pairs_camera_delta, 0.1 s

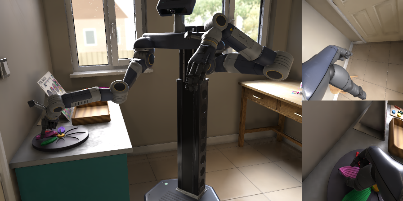R -553 171 1262, -35 92 16, -29 -26 92, 18, tips 15 23 124, 15 68 125, 7 45 63, -10 43 56, -22 42 51. L 167 -62 908, 4 96 28, 62 -24 75, 96, tips 15 12 123, 21 -106 124, 4 -106 125, -13 -107 122, -28 -104 102. Base. Camera 547, -4 -96 -28

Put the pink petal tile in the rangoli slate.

R: position x=+0 y=+5 z=+2 rotation rx=-0.1 ry=-0.1 rz=+0.2 grip=-15 thumb thumb_x=+2 thumb_y=+15 thumb_z=-4 index index_x=+2 index_y=-15 index_z=-4 middle middle_x=+0 middle_y=+0 middle_z=+0 ring ring_x=+0 ring_y=+0 ring_z=+0 little little_x=+0 little_y=+0 little_z=+0 | L: position x=+0 y=+0 z=+0 | base forward=+0 left=+0 turn_left=+0.0
